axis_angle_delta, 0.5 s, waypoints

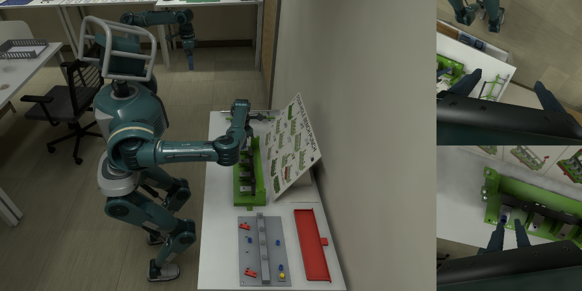R 476 -25 95, 2 0 -100, 31 -95 0, 23. L 304 321 356, 0 0 -100, 0 100 0, 110. Base. Camera 217 -1004 1007, 11 73 -67, 98 -19 -4

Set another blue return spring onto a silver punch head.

right position: -3.5 -19.2 -0.5; rotation: -0.48 0.87 0.08 0.5; gripper: 3.0
left position: 0.0 -0.1 0.0
base: 0.0 0.0 0.0
